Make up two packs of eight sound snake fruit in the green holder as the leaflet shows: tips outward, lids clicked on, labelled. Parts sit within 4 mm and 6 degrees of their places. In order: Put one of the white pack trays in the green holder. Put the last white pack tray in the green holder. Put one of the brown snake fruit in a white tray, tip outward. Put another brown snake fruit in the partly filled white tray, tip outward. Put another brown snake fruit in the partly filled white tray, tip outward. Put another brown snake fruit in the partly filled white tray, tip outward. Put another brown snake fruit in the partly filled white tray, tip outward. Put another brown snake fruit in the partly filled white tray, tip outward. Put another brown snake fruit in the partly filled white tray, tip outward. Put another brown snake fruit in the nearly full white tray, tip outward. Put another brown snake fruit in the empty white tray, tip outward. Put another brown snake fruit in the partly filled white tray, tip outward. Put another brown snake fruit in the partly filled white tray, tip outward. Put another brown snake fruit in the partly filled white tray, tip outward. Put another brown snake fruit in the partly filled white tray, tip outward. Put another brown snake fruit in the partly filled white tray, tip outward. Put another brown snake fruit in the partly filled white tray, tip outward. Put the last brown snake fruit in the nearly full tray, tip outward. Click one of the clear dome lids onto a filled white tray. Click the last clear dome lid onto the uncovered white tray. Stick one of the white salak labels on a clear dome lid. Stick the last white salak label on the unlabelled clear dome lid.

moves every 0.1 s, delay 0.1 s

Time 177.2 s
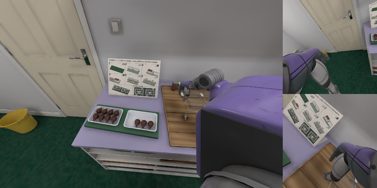C543 R573608362500600499486501599024t515520624i515575625m506543574r490540566e603583273 L366547223500600501556501417096t515512623i521394624m504394625r487393622e400558163 E466542

R558502501500509499500
R558504498500509499500
R556506495500509499500
R556507493500509499500
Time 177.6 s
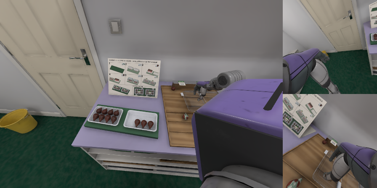C543 R597609361500600499499501600024t515520624i515575625m506543574r490540566e605583267 L366547223500600501556501417096t515512623i521394624m504394625r487393622e400558163 E466542

R557508490500510499500
R554509488500509500500
R554511485500509500500
R553512484500509499500
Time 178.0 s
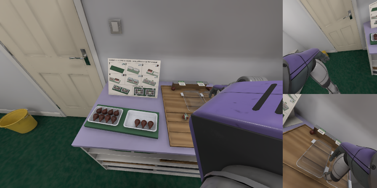C543 R621613356499600499513501599024t515520624i515575625m506543574r490540566e606582262 L366547223500600501556501417096t515512623i521394624m504394625r487393622e400558163 E466542

R552513482501510499500
R552514480500510499500
R550515478500509499500
R548515478500509499500
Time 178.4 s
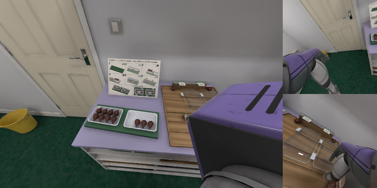C543 R643619348500600500526501597024t515520624i515575625m506543574r490540566e607582258 L366547223500600501556501417096t515512623i521394624m504394625r487393622e400558163 E466542

R537512482500507499500
R525508488500505499500
R513504494
hold
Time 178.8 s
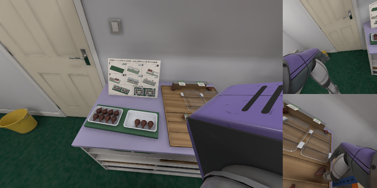C543 R655623342500600500534500594024t515520624i515575625m506543574r490540566e608581257 L366547223500600501556501417096t515512623i521394624m504394625r487393622e400558163 E466542

hold
hold
R500510500t500496500i500503500
R500520501
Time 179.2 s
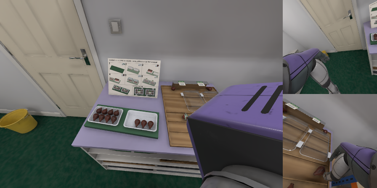C543 R655624342501600500534500594025t515519624i515576625m506543574r490540566e607581258 L366547223500600501556500417096t515512623i521394624m504394625r487393622e400558163 E466542

R500525502i500502500
R500524502
R500520501
R500516500
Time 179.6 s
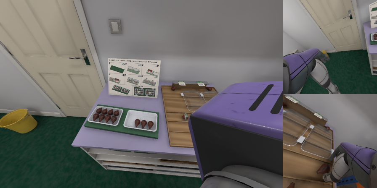C543 R655634342500600499534500594029t515516624i515578625m506543574r490540566e605583259 L366547223500600501556500417096t515512623i521394624m504394625r487393622e400558163 E466542

R499512500
R500511500
R500507500
R500502500
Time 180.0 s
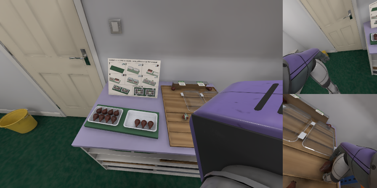C543 R655639342500600499534500594029t515516624i515578625m506543574r490540566e604585260 L366547223500600501556500417096t515512623i521394624m504394625r487393622e400558163 E466542

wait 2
Rt500506500i500495500
hold
Ri500495500
Rt500504500i500495500
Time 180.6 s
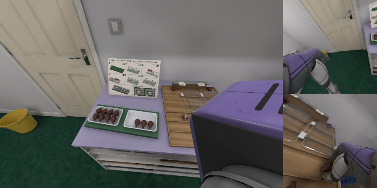C543 R655639343501600500534500594023t515521624i515574625m506543574r490540566e604585260 L366547223500600501556500417096t515512623i521394624m504394625r487393622e400558163 E466542

Rt500504500
Ri499500500
Rt500502499i500497499
Rt501506499i501492499m500500498r500500498
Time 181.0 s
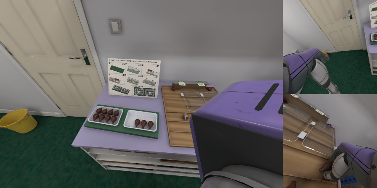C543 R655639343501600500534500594020t515523625i515573626m506543574r490540566e604585260 L366547223500600501556500417096t515512623i521394624m504394625r487393622e400558163 E466542

Rt501510498i502487498m501500497r500500497
Ri501489498
R500497500t500512498i501488498m500500497r500500497
R500490500m500500497r500500497
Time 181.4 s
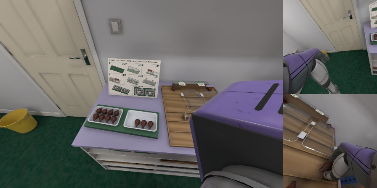C543 R655639342501600500534500594018t515523624i515570625m507543571r490540563e604584260 L366547223500600501556500417096t515512623i521394624m504394625r487393622e400558163 E466542

R500479500m500500497
R500469500m500500497r500500497
R491468502500499500500
R476472505500496500500i501489497m500500497r500501497
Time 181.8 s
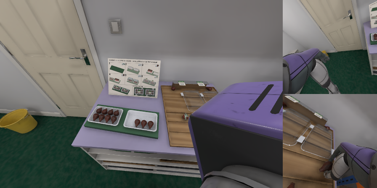C543 R655629343501600500534500594017t515524624i515570626m507543567r490541559e607582258 L366547223500600501556500417096t515512623i521394624m504394625r487393622e400558163 E466542

R460480508500494500500
R450490510500492501500
R445496511500491501500t501512497m500501498r500501499
R444499510499491501500
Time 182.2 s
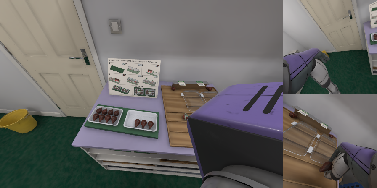C543 R637622346501600500525500597017t515524624i515569625m507543565r490542557e605585254 L366547223500600500556500417096t515512623i521394624m504394625r487393622e400558163 E466542

R444498508499491500500
R443498507500491501500
R443498506500491501500
R443499506500491501500
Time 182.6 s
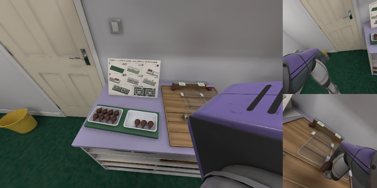C543 R613621350501600500512500599017t515524624i515569625m507544563r490542556e601588254 L366547223500600500556500417096t515512623i521394624m504394625r487393622e400558163 E466542

R443499504500491501500
R444499503500491501500
R444499501500491500500e490509508
R443499500500491500500
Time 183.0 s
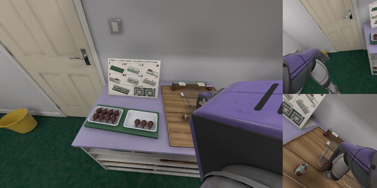C543 R589620352501600500499500600017t515524624i515569625m507544563r490542556e598592257 L366547223500600500556500417096t515512623i521394624m504394625r487393622e400558163 E466542

R444499499500492501500
R443500498500491501500
R443500497500491501500
R444500496500491501500
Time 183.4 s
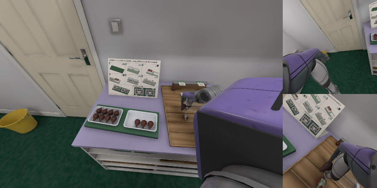C543 R564620351501600500486500599017t515524624i515569625m507544563r490542556e594595262 L366547223500600500556500417096t515512623i521394624m504394625r487393622e400558163 E466542

R445500494500491500500
R444501493499491500500
R445501492499492501500
R444501491500491501500
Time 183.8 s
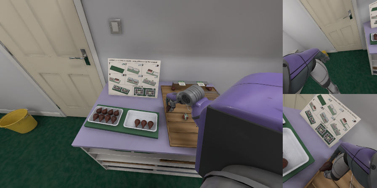C543 R541621349501600499474501596017t515524624i515569625m507544563r490542556e587598270 L366547223500600500556500417096t515512623i521394624m504394625r487393622e400558163 E466542

R443501489500491501500
R444501488500491500500
R445502487500491500500
R445502486500491501500
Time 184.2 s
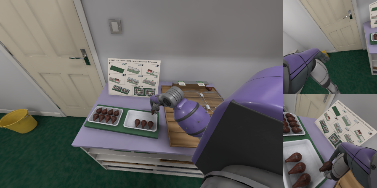C543 R517621344501600500461501592017t515524624i515569625m507544563r490542556e576602277 L366547223500600500556500417096t515512623i521394624m504394625r487393622e400558163 E466542

R445502485500491501500
R447502484500492501500
R454502485500493500500
R465502488500494500500t500511498m500501499r500501499
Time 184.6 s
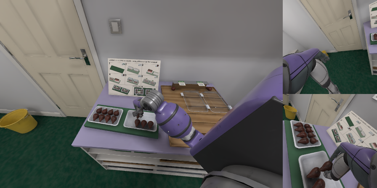C543 R494622338501600500450501587017t515524624i515569625m507544563r490542556e562606281 L366547223500600500556500417096t515512623i521394624m504394625r487393622e400558163 E466542

R479501493500496501500
R491500497
hold
hold
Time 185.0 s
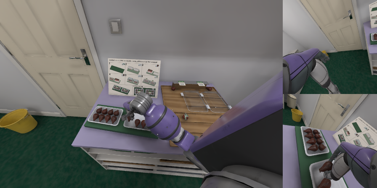C543 R486623335501600500446500584018t515524624i515569625m507545562r490543555e558606282 L366547223500600500556500417096t515512623i521394624m504394625r487393622e400558163 E466542

hold
R501510501499500500500
R502519502499499500500
R502522501
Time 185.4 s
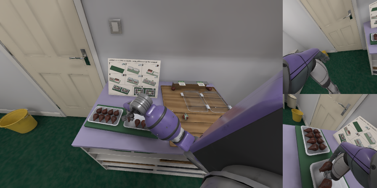C543 R486627336500600499446501584018t515524624i515569625m507545562r490543555e559607280 L366547223500600501556500417096t515512623i521394624m504394625r487393622e400558163 E466542

R501520501500499500500
R500516500
R500512500
R500510500
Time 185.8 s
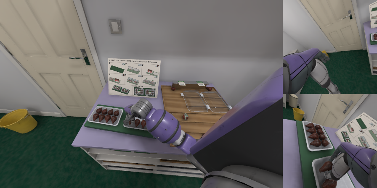C543 R487634336500600499445501584018t515524624i515569625m507545562r490543555e561607278 L366547223500600501556500417096t515512623i521394624m504394625r487393622e400558163 E466542

R500509500
R500505500
hold
hold
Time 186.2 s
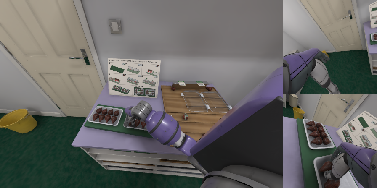C543 R487636336500600499445501584018t515524624i515569625m507545562r490543555e561607277 L366547223500600501556500417096t515512623i521394624m504394625r487393622e400558163 E466542

R500500500
Rt500509498i502492498
Rt500503500i501497500
Rt500499500i500501500
Rt500499500i499501500
Rt500498500i499502500
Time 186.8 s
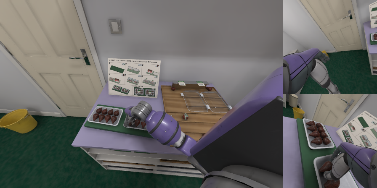C543 R487636336500600499445501584021t515522625i515571625m507545562r490543555e561607277 L366547223500600501556500417096t515512623i521394624m504394625r487393622e400558163 E466542

Rt500498500i500502500
Rt500498500i500502500
Rt500498500m500500501r500499501
Rm500499505r500498505
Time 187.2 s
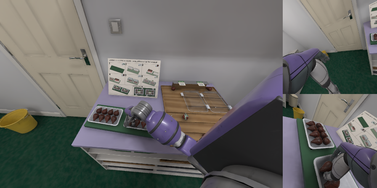C543 R487636336500600499445501584024t514520625i514573625m507545563r490543556e561607277 L366547223500600501556500417096t515512623i521394624m504394625r487393622e400558163 E466542

Rm500498507r500497506
R500499500m500498508r500498507
R500495500t501500500m500500506r500499506
R500488500m500500504
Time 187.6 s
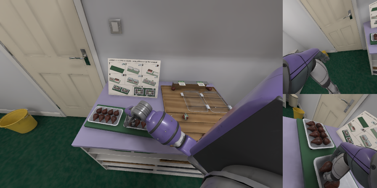C543 R487635336500600499445501584024t515519625i514574625m507543571r490540564e561607277 L366547223500600501556500417096t515512623i521394624m504394625r487393622e400558163 E466542

R500480500
R501473501i501500500m500500502
R510468505499498500500
R522466511499497500500
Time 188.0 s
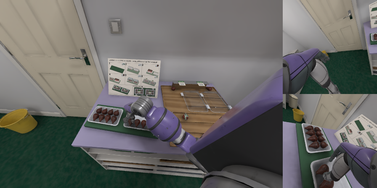C543 R488624337500600499444501583024t515519625i515574625m507543574r490540565e561606282 L366547223500600501556500417096t515512623i521394624m504394625r487393622e400558163 E466542

R535472516499495499500
R544479519499494499500
R549483519499494499500
R549485516499494500500
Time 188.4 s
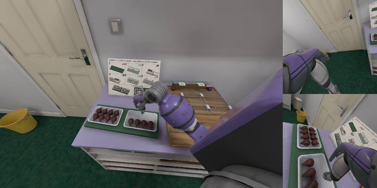C543 R505615344501600498438502578024t515519625i515574625m507543574r490540565e573600286 L366547223500600501556500417096t515512623i521394624m504394625r487393622e400558163 E466542

R552485513500493500500e536484496
R553488510500493499500e533485491
R554490506499494499500e532485487
R553492502499494499500e529486484
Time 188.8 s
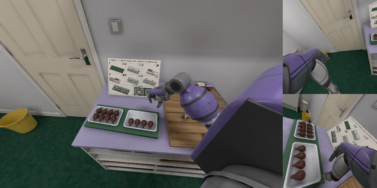C543 R528609348502600498431503572024t515519625i515574625m507543574r490540565e588593283 L366547223500600501556501417096t515512623i521394624m504394625r487393622e400558163 E466542

R555495497499494499500e526489478
R554498492499494499500e521492475
R554502487499494498500e518494471
R551505483499493498500e514496470
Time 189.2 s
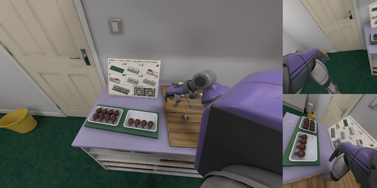C543 R551608345503600497424504565024t515519625i515574625m507543574r490540565e597589272 L366547223500600501556501417096t515512623i521394624m504394625r487393622e400558163 E466542

R549507478499493499500
R548510473499494499500
R544513470499494498500
R543515467499494498500
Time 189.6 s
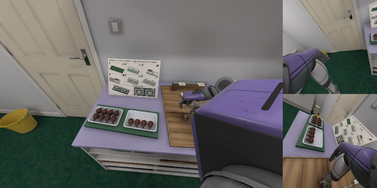C543 R571612334504600497418505557024t515519625i515574625m507543574r490540565e601588257 L366547223500600501556500417096t515512623i521394624m504394625r487393622e400558163 E466542

R540516465499494499500
R537518463499493499500
R533519462499493499500e497497465
R530518463499494499500e495497468
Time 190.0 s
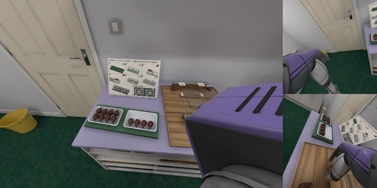C543 R587619318505600497413506549024t515519625i515574625m507543574r490540565e601587240 L366547223500600501556500417096t515512623i521394624m504394625r487393622e400558163 E466542

R524514470499496499500e496497475
R516510479499497499500
R508506489499498499500
hold
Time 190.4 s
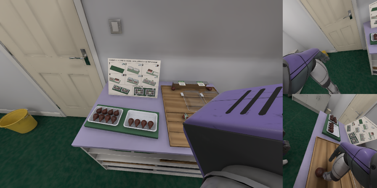C543 R594623308506600497411507545024t515519625i515574625m507543574r490540565e600586232 L366547223500600501556501417096t515512623i521394624m504394625r487393622e400558163 E466542

hold
hold
R500510501t500496500i500504500
R500520501
R500524501
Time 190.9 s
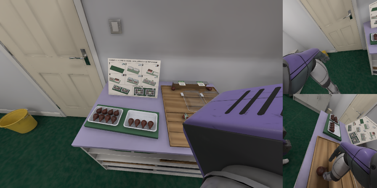C543 R595626308507600497411508544026t515518625i515576625m507543574r490540565e599587232 L366547223500600501556500417096t515512623i521394624m504394625r487393622e400558163 E466542

R500524501
R500520501
R500515501
R500513500
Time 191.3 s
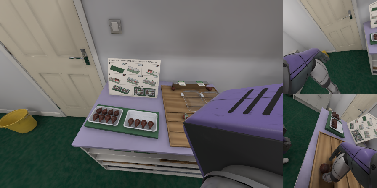C543 R595635309507600496411508544030t515516625i515578625m507543574r490540565e597589233 L366547223500600501556500417096t515512623i521394624m504394625r487393622e400558163 E466542

R500511500
R500507500
R500502500
hold
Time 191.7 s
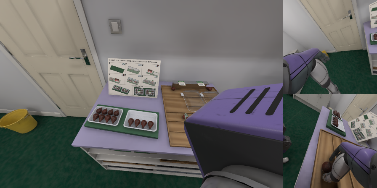C543 R595639309507600496411508544030t515516625i515578625m507543574r490540565e596589233 L366547223500600501556500417096t515512623i521394624m504394625r487393622e400558163 E466542

hold
Rt500505500i500497500
Rt500507500i500495500
hold
Rt500506500i500495500
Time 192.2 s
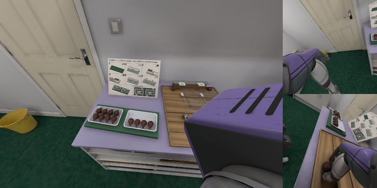C543 R595639309507600496411508544023t515520625i515574625m507543574r490540565e596589233 L366547223500600501556500417096t515512623i521394624m504394625r487393622e400558163 E466542

Rt500505500i500495500
Rt500501500i500499500
Rt500505499i500495499m500500499
Rt501509498i501491498m500500497r500500497
